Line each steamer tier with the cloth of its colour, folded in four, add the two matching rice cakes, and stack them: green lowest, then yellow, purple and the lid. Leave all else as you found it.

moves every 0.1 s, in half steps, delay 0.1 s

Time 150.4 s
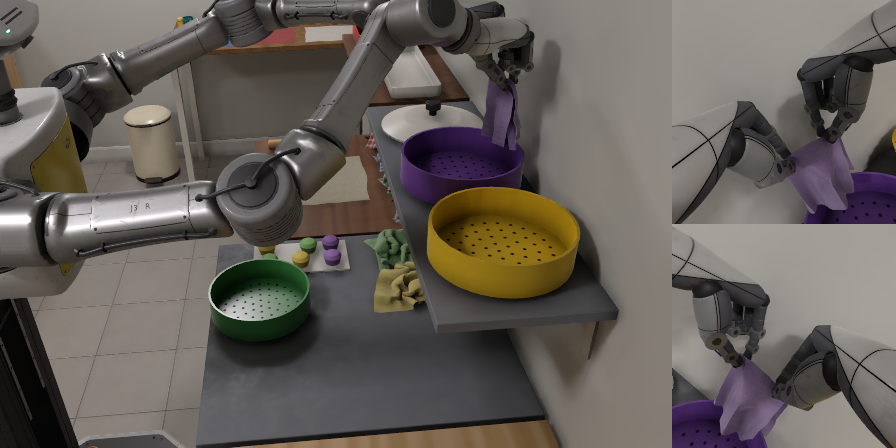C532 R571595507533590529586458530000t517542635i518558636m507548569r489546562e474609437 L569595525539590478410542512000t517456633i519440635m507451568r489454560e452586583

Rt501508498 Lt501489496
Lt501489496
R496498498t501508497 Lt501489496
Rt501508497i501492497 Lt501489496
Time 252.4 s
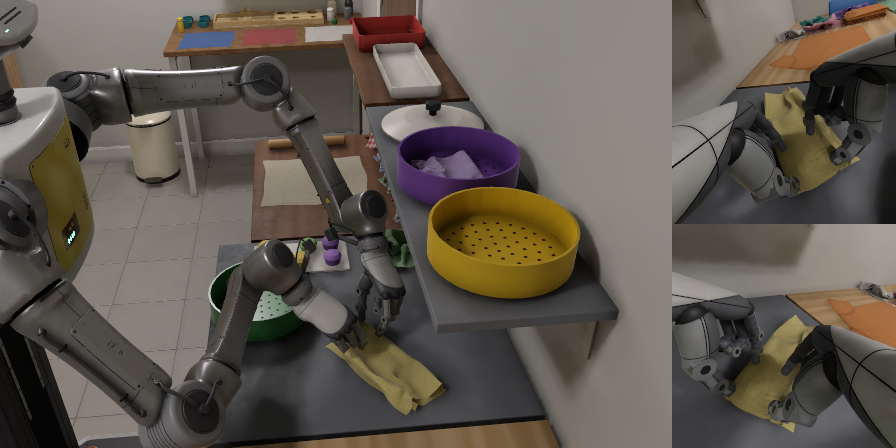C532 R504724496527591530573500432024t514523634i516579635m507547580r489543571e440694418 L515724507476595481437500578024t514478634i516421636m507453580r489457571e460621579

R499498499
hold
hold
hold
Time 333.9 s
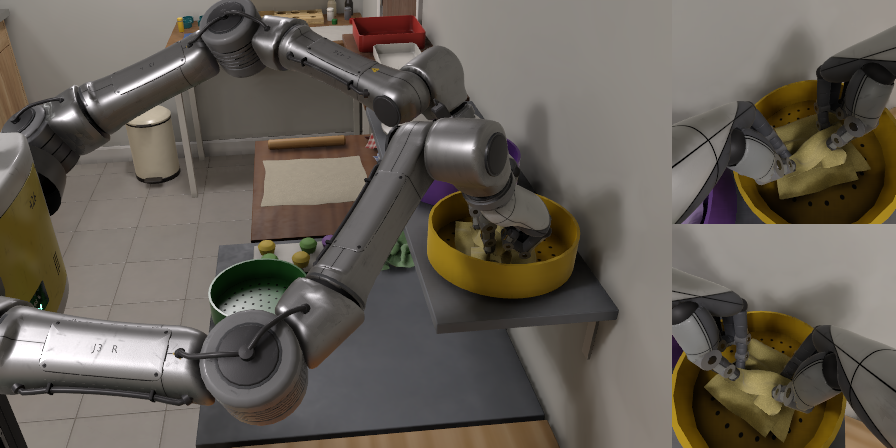C532 R559636447484593534599514509000t517541634i518558635m507548570r489546562e479623374 L557636464487595470401486498000t518455634i518440635m507451568r489453560e458579522

R490500501499502496500 L493500501502504496500t501486495
R483502502498508491500 L489500502505508490500t501486495
R479502500498510489500 L486502502505510488500t501486495
R477502502499510487500 L483502502505510488500t501486495
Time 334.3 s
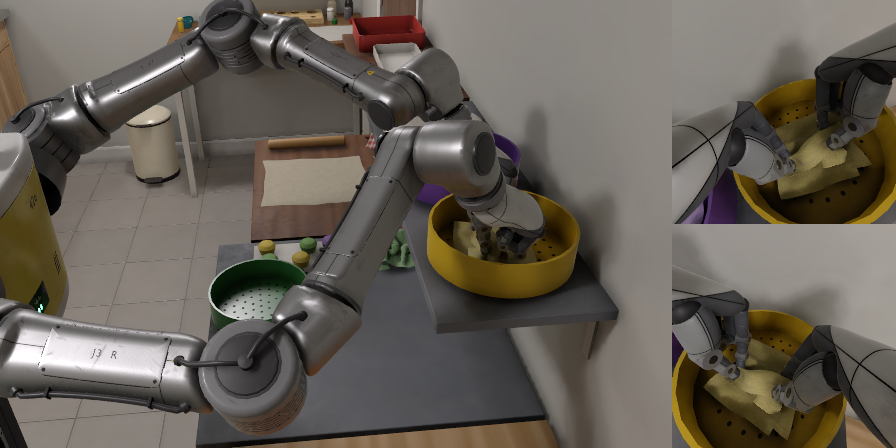C532 R557636447489594533599510505000t517541634i518558635m507548570r489546562e479625373 L556636465490596472400490501000t518455634i518440635m507451568r489453560e457578523

R482504500498506489500 L487504501503508489500t501486495
R490506501498502491500 L493504501500504492500t501486495
R494508500500500494500 L496508501499500493500t501486495
R496508501502500493500t500506498 L497508500499500493500t501487495
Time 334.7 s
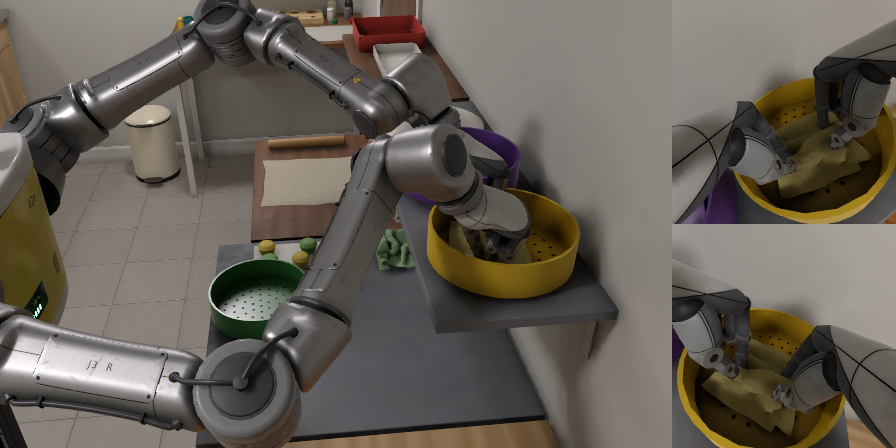C532 R555638447497595532600503502000t517541634i518558635m507548570r489546562e478628369 L554637465496597474400497506000t518455634i518440635m507451568r489453560e455576527

R494502500t500504499i500498499m500499502r500499502 L496506501t501491496i502511496m500500502r500501501
R493500501t500502500i500500499m500498504r500498505 Lt500497498i501506498m500501505r500502505
R493500501t499496500i499506500m500497506r500499506 L494502503t499506500i500498500m500501507r500503509
R494500503t499498500i499503500m499500507r500499506 Lt499504500i499499500m500501509r500502509
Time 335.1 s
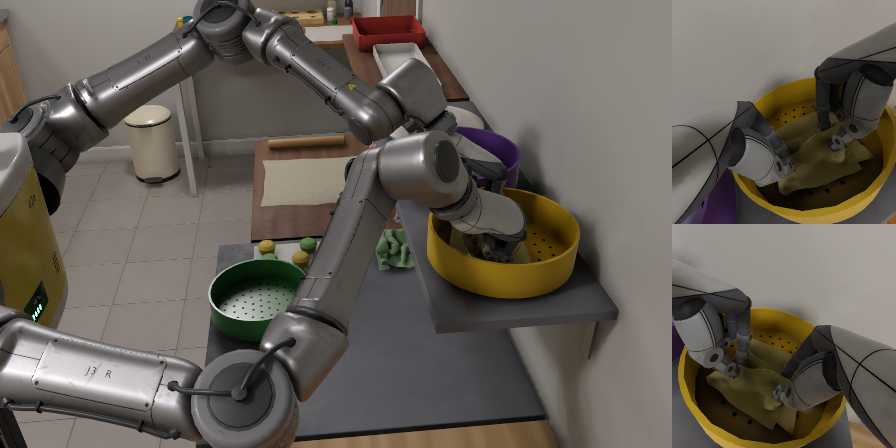C532 R554638447500594533600500501000t517542634i518559635m507547573r489544566e477631367 L554638465499597474400500506000t517456634i518440635m507452571r489455563e454576528

R493498501t499494500i499506501r500499505 Lt499508501i499495501
Rt500497500i500503500m500501504r500499503 L494500500m500500505r500500503
R492498500t499495500i499505500 L493500501t499509500i499492500
Rt500499500i500501500m500500501 L493500501t499505500i499495500
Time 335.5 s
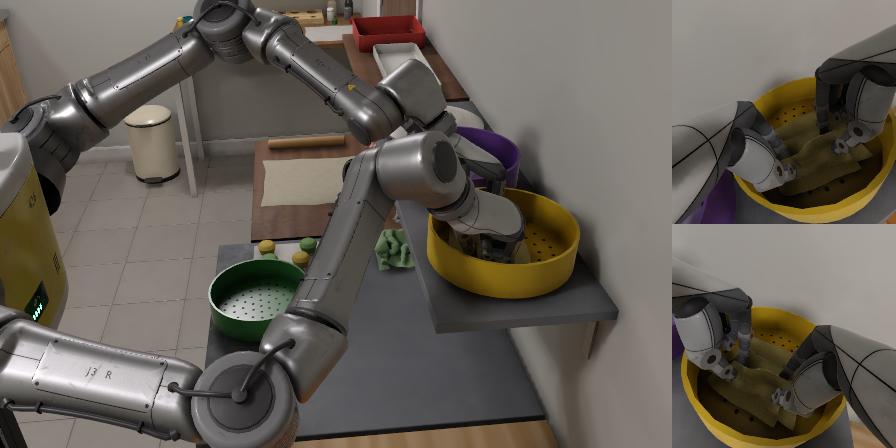C532 R554639447500594533600500501003t516537634i517564635m507547580r489543571e477631367 L554638465498597474400500506001t516463634i517437636m507453579r489456571e454576528

R493498501t499496500i499504500 Lt499507500i499492500
Rt499494500i499506500 Lt499509500i499490500
R496498501t498490500i499510500 Lt498513500i499485500
Ri500509500 Lt498511500i499486500
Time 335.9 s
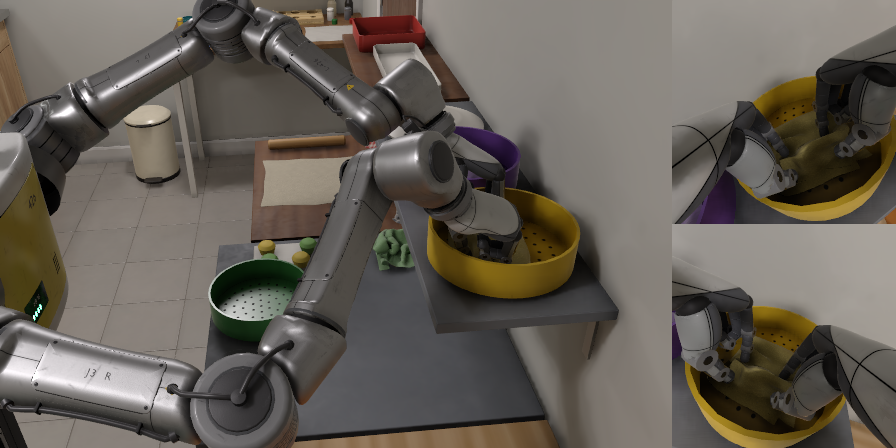C532 R553639447500594533600500502010t515532634i516569635m507547580r489543571e477631366 L554638465498597474400500506013t515470634i517430635m507453580r489456571e454576529

Lt499508500i499490500
Lt500497500i501500500
Rt500498500 Lt501489499i501510499m500500498r500500498
Lt502483497i502517498m500500496r500500497
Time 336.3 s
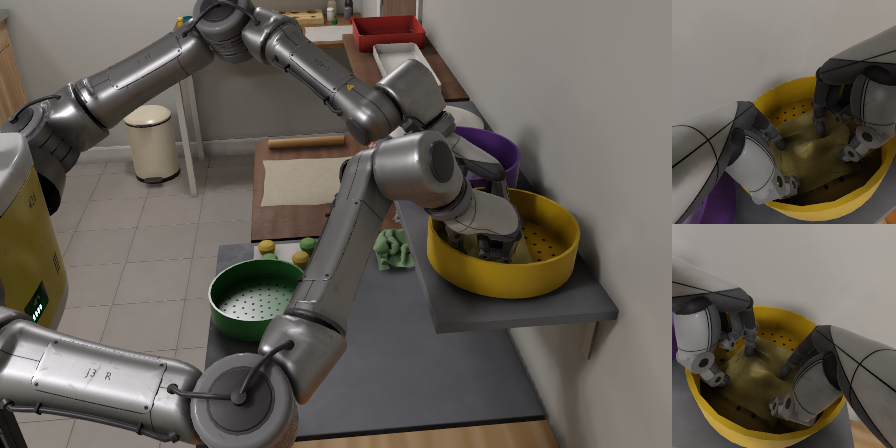C532 R553639447500594533600500501020t514526634i517577635m507547580r489543571e477631366 L554638465498597474400500506023t514476634i516420635m507453580r489456571e454576529

Rt500499500 Lt501485497i501515498r500500497
Rt500498500i500501500 Lt500491498i501508498m500500497r500500497
R497490500e501488501 L497490500t499498500i500501500m500500497r500500497
R500482500i500502500 L497482500t499501501r500500497
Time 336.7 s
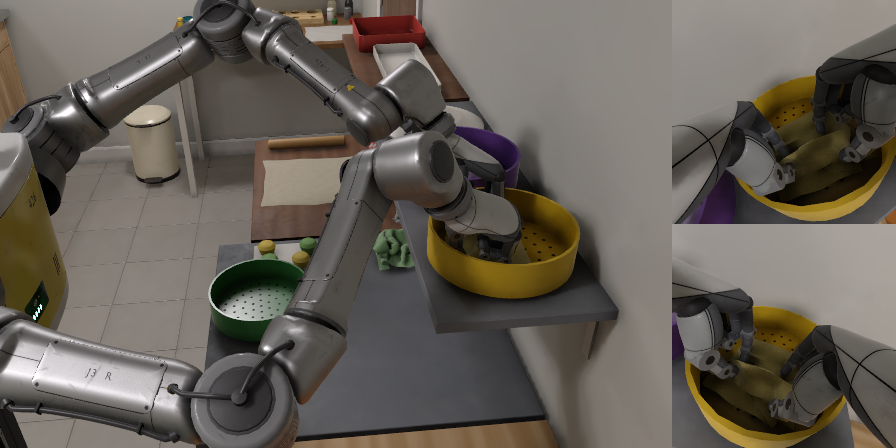C532 R553639447499594533600500502022t514524634i517577635m507547580r489543571e477631366 L554639465498597474400500506000t517460631i518436633m507453575r489456568e454576529

R500472500t500498500i500502500 L500472500t498504501i499496501m500500499r500500499
R499466499 L499466501t498509502i499493502m500500502r500500503
R497454494 L497456506t498513502i499490502m499500506r500500505e499492490
R495446486 L495446512t498511502i499491502r500500505e495486494
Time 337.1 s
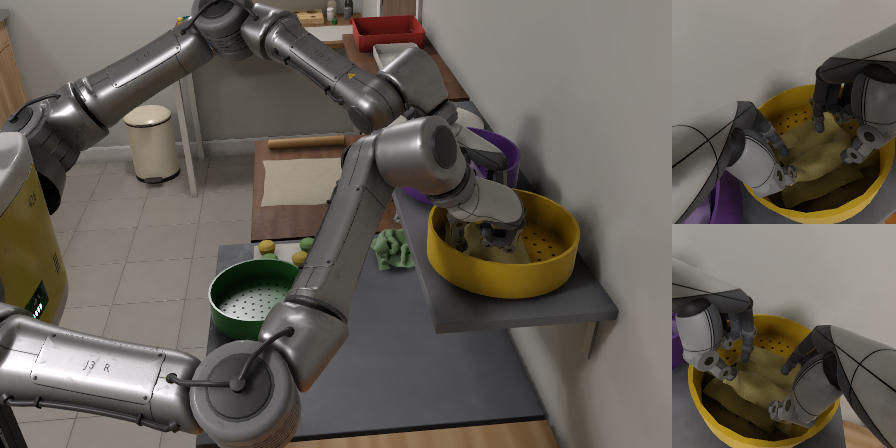C532 R553633447499594533600500502025t514522634i517579635m507547580r489543571e478627367 L554633465498597474400500506008t516466633i517430634m507453575r489456567e454574528

R490438474i499500500 L493434519m500501504
R489428467 L490430525m500500502
R490448474 L492448521t500501500
R495476488 L494476511
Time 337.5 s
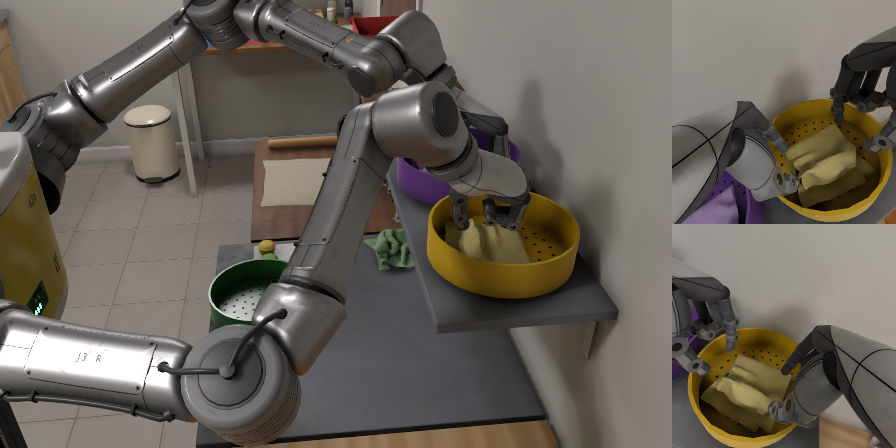C532 R552620441500594533600500501025t514522634i516579635m507547580r489543571e477620365 L553620469499597474400500506021t514475634i516423636m507453580r489456571e451570530

hold
hold
hold
hold
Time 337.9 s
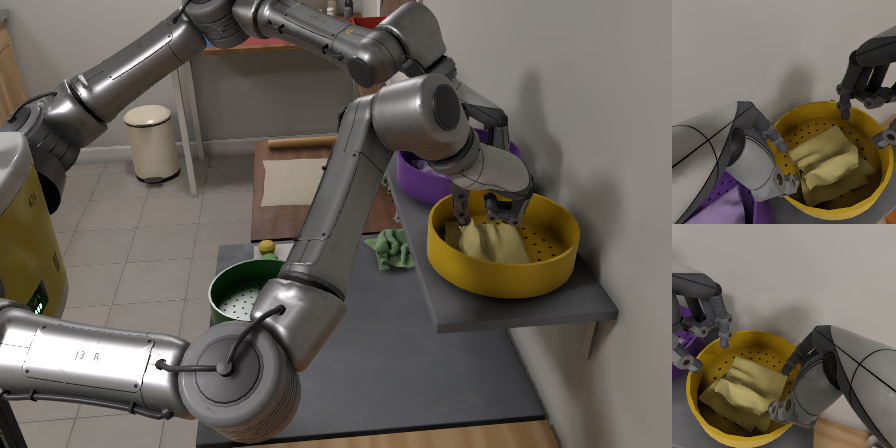C532 R552619441499594533600500501025t514522634i516579635m507547580r489543571e477618365 L553619470498597474400500506021t514475634i516423636m507453581r489456571e450569530

hold
R496496501
R496498501
hold
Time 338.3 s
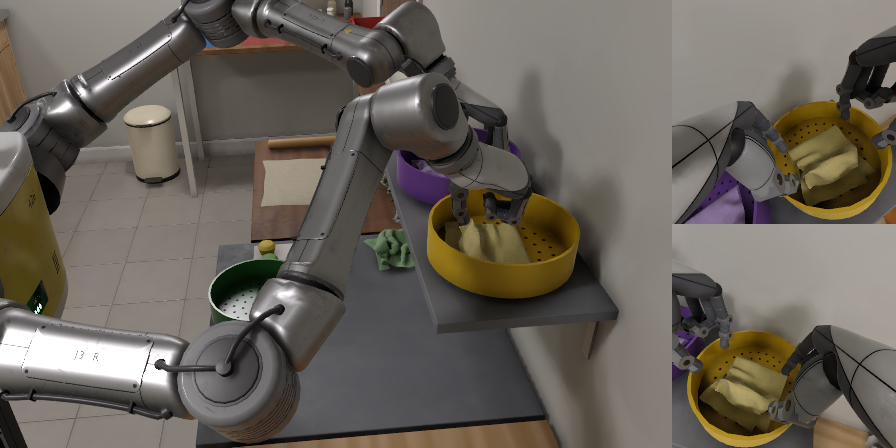C532 R552619441500594533600500501025t514522634i516579635m507547580r489543571e477618365 L553619470498597474400500506021t514475634i516423636m507453581r489456571e450569530

hold
hold
R476488503490496495500t500501500 L472490514507500496500
R454482506482492489500t500505500i500495500m500500499r500500499 L448482529513500491500
R441478513478490488500t500501500i500499500m501500500r500501500 L433478539516500488500e451454536
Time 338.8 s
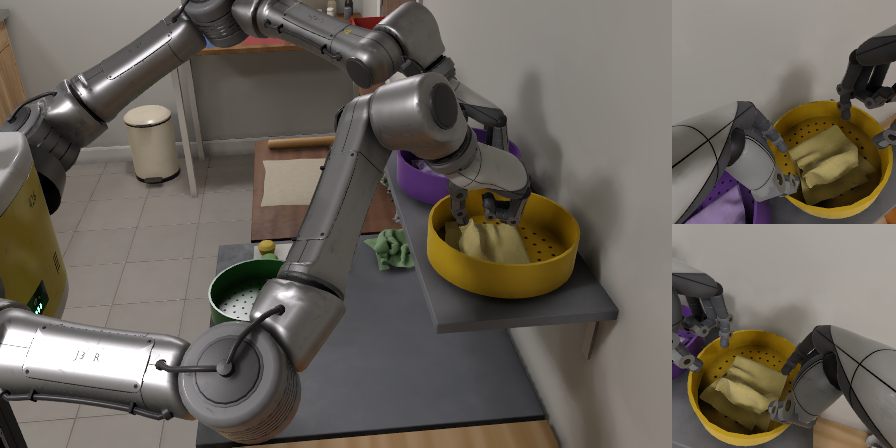C532 R551618441500595531600499502025t514522634i516579635m507547580r489543571e477618364 L552619471499597476400500506021t514475634i516423636m507453581r489456571e449568532

R441482515478490488500t500503500i500498500m500500499r500500499 L433482539518500490500
R445488514478490488500t500499500m500500501r500500501 L437488538518500490500
R448494514478490490500t500501500 L440494538519500491500
R448498517478490490500t500503500i500497500m499500500r499500500 L440498538519500491500
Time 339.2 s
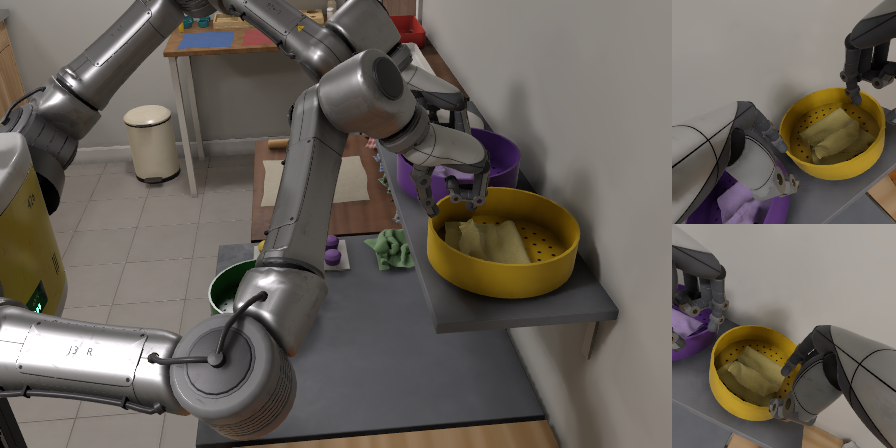C532 R539615443508598516599490510021t514525634i516577635m507547580r489544571e477615363 L539615479508599488401509506021t514475634i516423636m507453581r489456571e437558540

R447496519481488491500t500500501i500499500r500500499 L439500539516500491500
R445500520488488489500t500504500i500496500e499494499 L437502541510498491500e458488540
R445504520496488493500t500499500i500501500m500500501r501500500 L437504541503496492500
R445512520502488493500 L437510541500494494500
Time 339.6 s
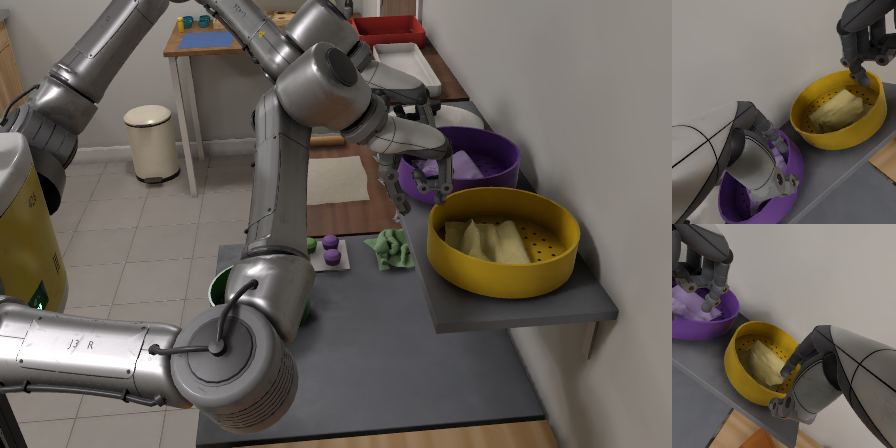C532 R529615446515599504597484520019t514526634i516576635m506547579r489543571e477613363 L527615488516599499401516507021t514475634i516423636m507453581r489456571e427554550

R447518521502488493500r500500501 L440518544500494494500
R448524526502488493500 L440524544500494494500
R448528529503488494500t500499500 L438530545499494493500
R446532533503488494500 L438532545499494493500e461528552
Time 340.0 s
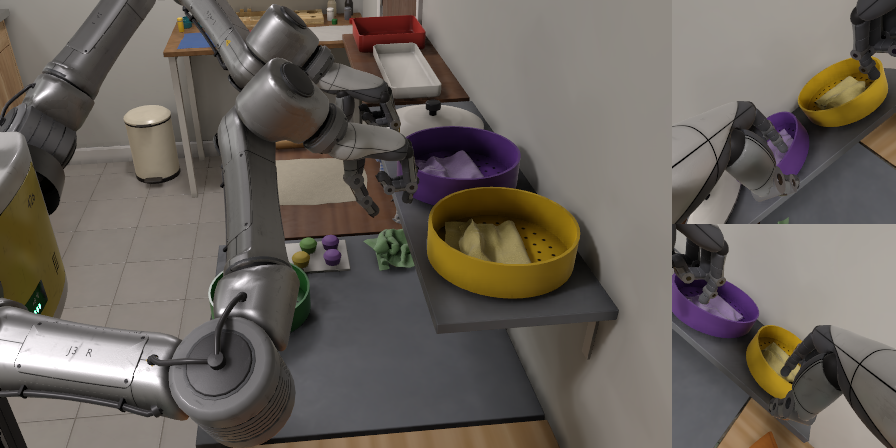C532 R518619451521598506594478528020t514525634i516577635m506547580r489543571e477617362 L515619497521598500402521503021t514475634i516423636m507453581r489456571e417557562

R447532531502488493500 L441532542500494494500
R465520518 L463520525
R487506504 L485508508
L497502497500500500500
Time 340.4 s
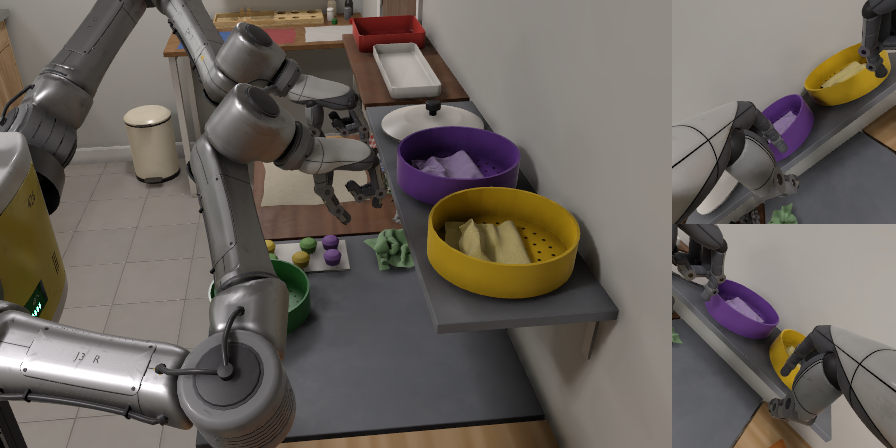C532 R509625457525596509590474534021t514525634i516577635m506547580r489543572e477622363 L504625506526597500403526499021t514475634i516423636m507453581r489456571e409562572

L500500494
hold
hold
hold
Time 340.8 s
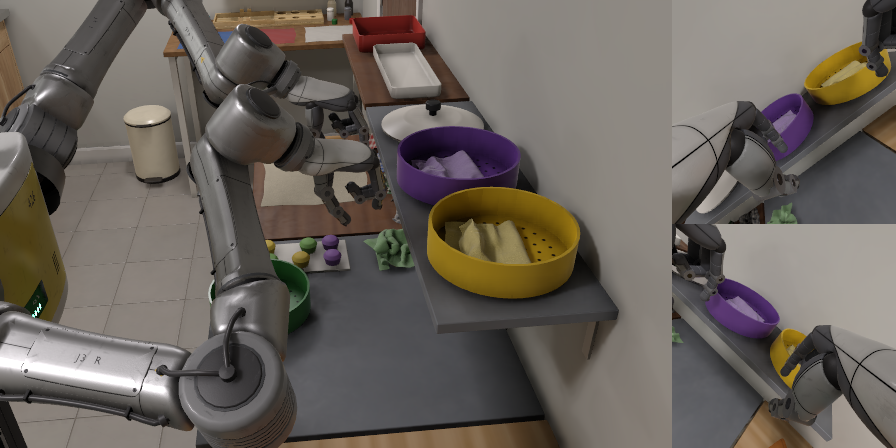C532 R509625457524597509590474534021t514525634i516577635m506547580r489543572e477622363 L504625506526597500403526499021t514475634i516423636m507453581r489456571e409562572

hold
R500498497
hold
hold
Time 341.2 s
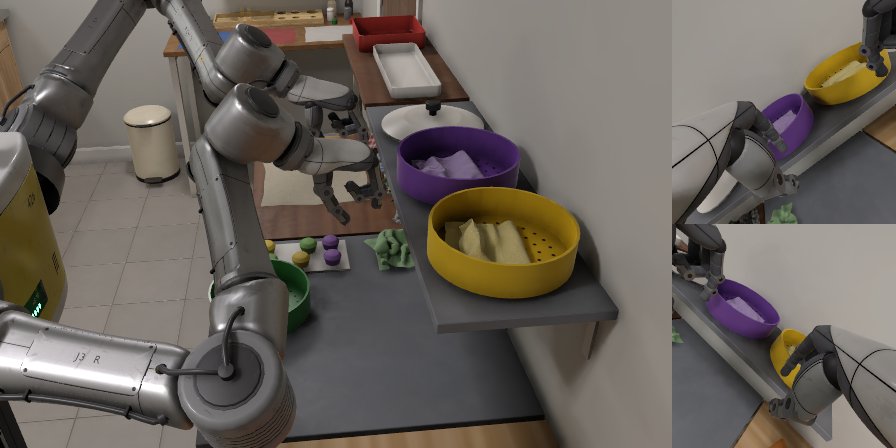C532 R509625457524597509590474534021t514525634i516577635m506547580r489543572e477622363 L504625506526597500403526499021t514475634i516423636m507453581r489456571e409562572

hold
B500503500
B500513500
B500527500
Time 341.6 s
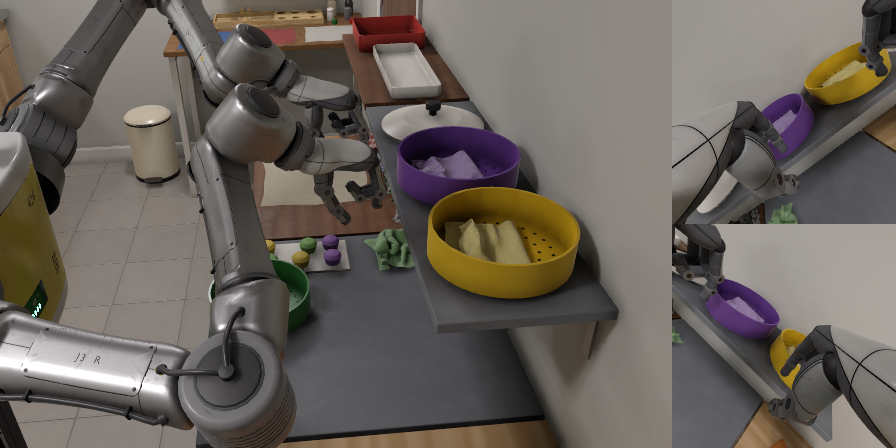C532 R509625457524597509590474534021t514525634i516577635m506547580r489543572e477622364 L504625506526597500403526499021t514475634i516423636m507453581r489456571e409562573

B500540500
B500550500
B500557500
B500561500
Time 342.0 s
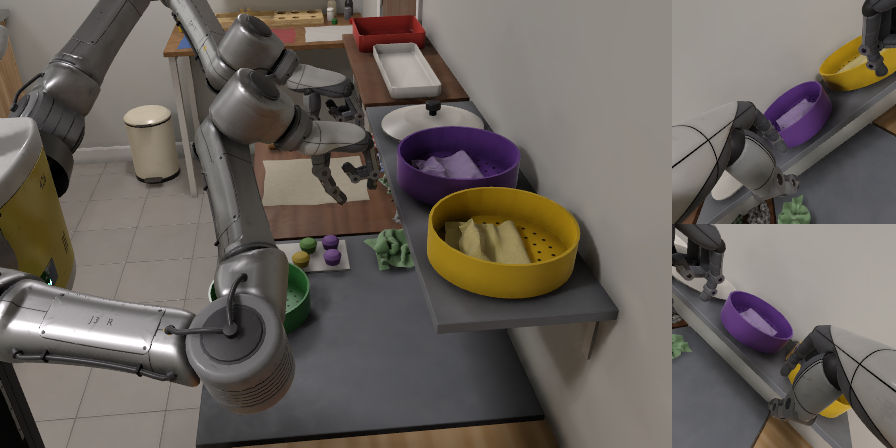C532 R507625475524597509590474534021t514525634i516577635m506547580r489543572e476622379 L502625524526597500403526499021t514475634i516423636m507453581r489456571e407563588

B500559500
B500554500
B500546500
B500535500
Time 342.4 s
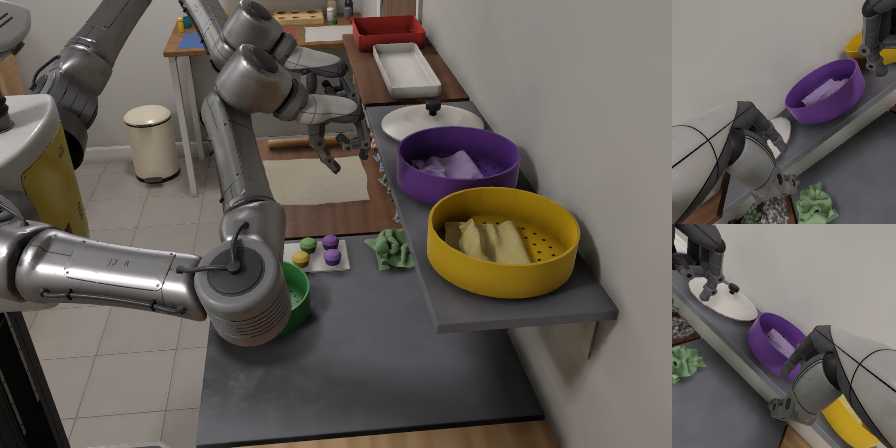C532 R505625500524597509590474534021t514525634i516577635m506547580r489543572e473622403 L500625549526597500403526499021t514475634i516423636m507453581r489456571e405562612

B500522500
hold
hold
hold
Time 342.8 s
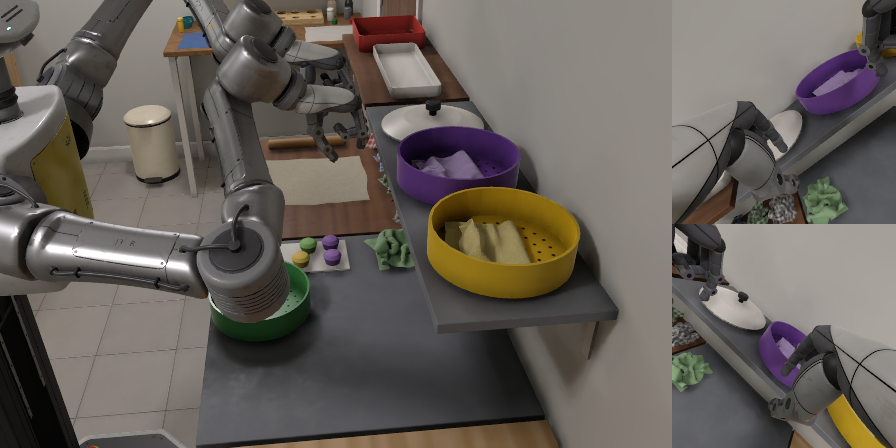C532 R504625507524597509590474534021t514525634i516577635m506547580r489543572e472622413 L499625556526597500403526499021t514475634i516423636m507453581r489456571e404562622

hold
hold
hold
hold
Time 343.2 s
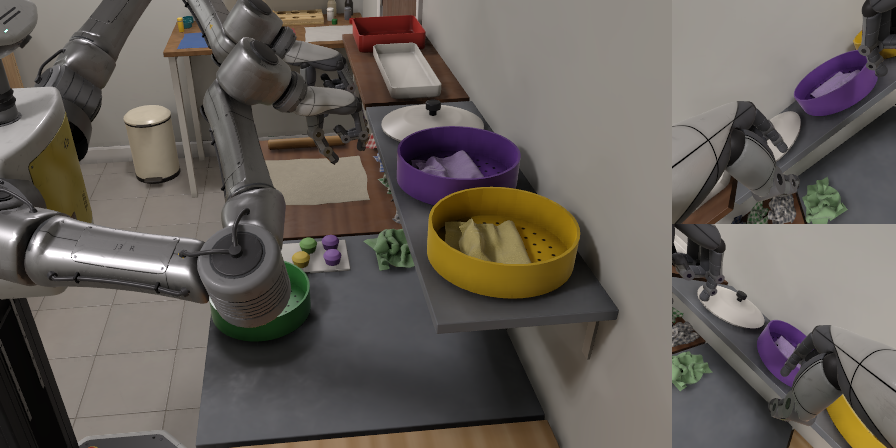C532 R504625507524597509590474534021t514525634i516577635m506547580r489543572e472622413 L499625555526597500403526499021t514475634i516423636m507453581r489456571e404562622

hold
hold
hold
R492526515500498500500 L492526518500502500500
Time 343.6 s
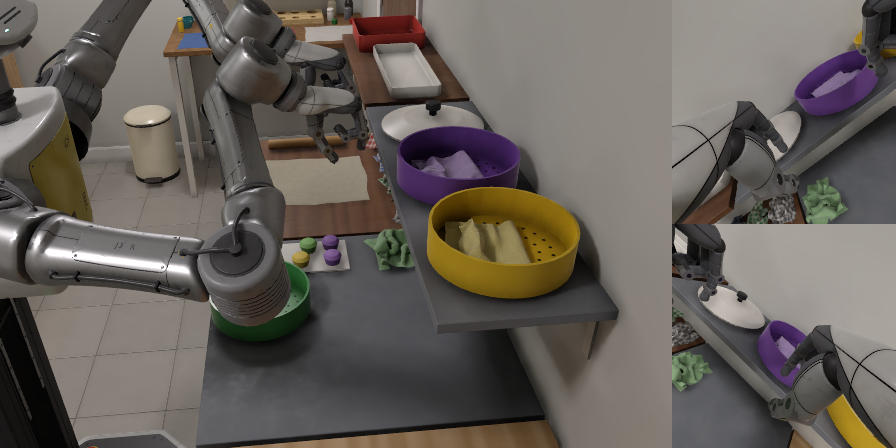C532 R504625507524597509590474534021t514525634i516577635m506547580r489543572e472622413 L499625555526597500403526499021t514475634i516423636m507453581r489456571e404562622

R487552533500496500500 L487556539500506500500
R486568545500496500500 L486572550500506500500
R488568543500496500500 L489570548500506500500
R490570539500494500500 L489570542500508500500e490544531
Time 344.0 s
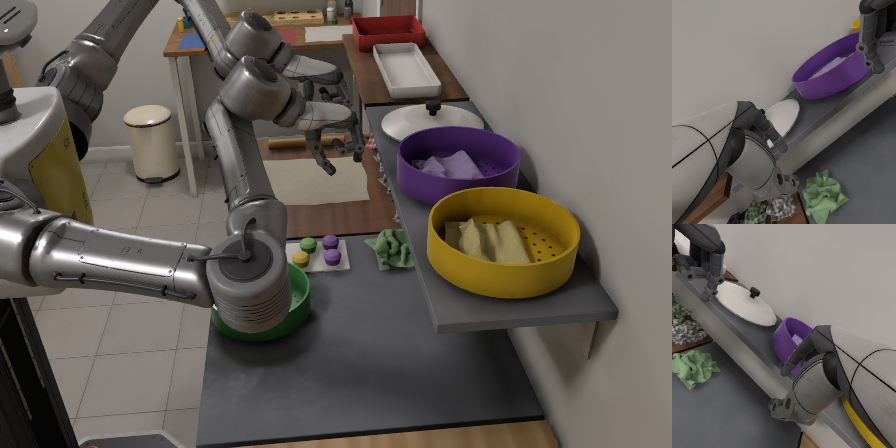C532 R502636514524597509590474536021t514525634i516577635m506547580r489543572e472628417 L497636563526597499403526502021t514475634i516423636m507453581r489456571e402569628

R491570535501494499500 L490568536500508500500
R491572532501496499500 L491568532500506500500
R491572532500496500500 L493570531500506500500
R494574532500494500500e493542517 L494572529500506500500
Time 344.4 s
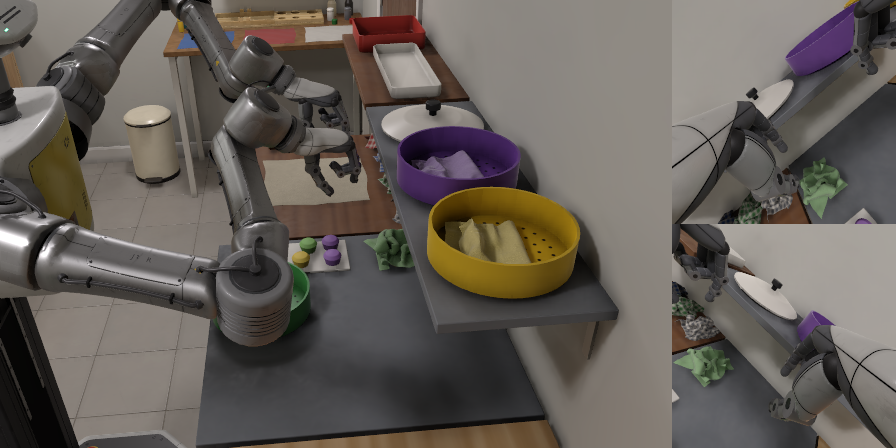C532 R501651521524597510588474539021t514525634i516577635m506547580r489543572e472638422 L496651571526597498404526507021t514475634i516423636m507453581r489456571e400579634

R496574531e492544515 L496570525500506500500
R497576530501496501500e491544517 L496570520499506501500
R499578528500496503500 L498570518500504503500
R503578527498498504500 L500570518
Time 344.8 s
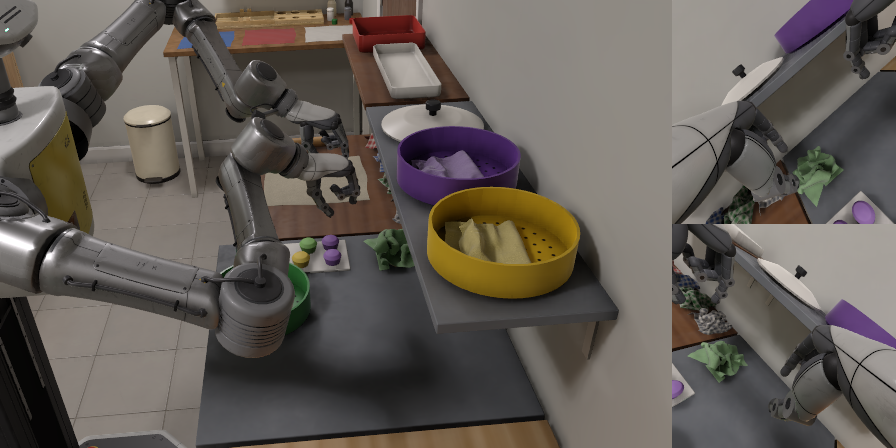C532 R501667529523597510587475542021t514525634i516577635m506547580r489543572e471647425 L495667577525597497404525511021t514475634i516423636m507453581r489456571e400588638

R507580526498498504500 L502570517501502501500e521536502
R511580527498498504500 L503570516500504503500
R516584526498498504500e488536522 L505570514500504503500
R517584525500498503500e488534522 L508570512500504503500
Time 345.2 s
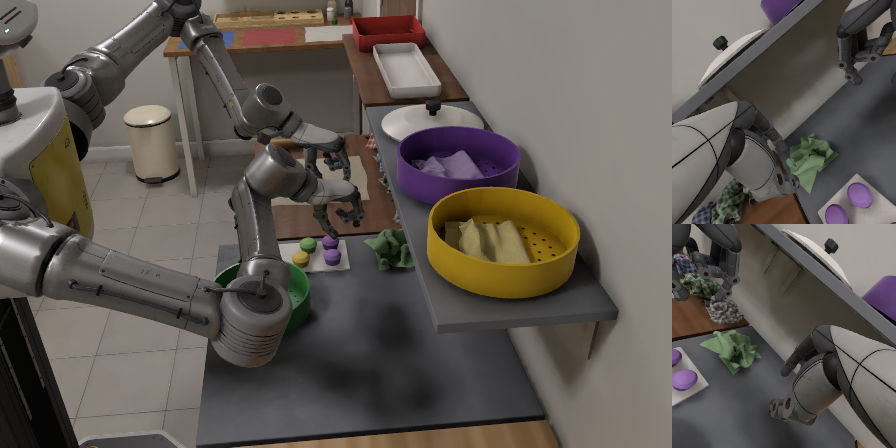C532 R503685535519598509587479544021t514525634i516577635m506547580r489543572e468656430 L496682581523597497404523513021t514475634i516423636m507453581r489456571e403596639

R519586524500498503500e485536522 L508572512
R523588522498498504500e483538526 L510570508500502503500
R523580520e486532526 L510566505500502503500
R514552512501500501500 L506542500
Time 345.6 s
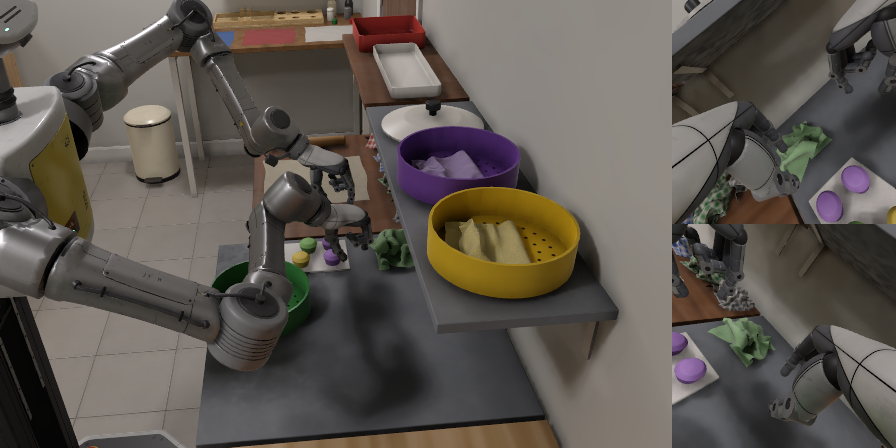C532 R507703540516598507587483546021t514525634i516577635m506547580r489543572e465663435 L499698583521598496403521515021t514475634i516423636m507453581r489456571e408605639

hold
hold
hold
hold
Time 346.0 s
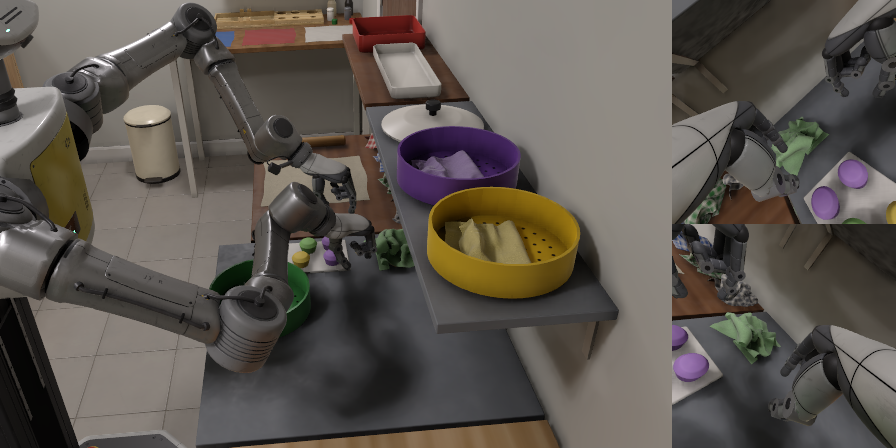C532 R508708542516598508587482546021t514525634i516577635m506547580r489543572e464666437 L499701583520598496403521515021t514475634i516423636m507453581r489456571e410609639

hold
R500500497 L501498499
R502500496 L503496497
R500498497
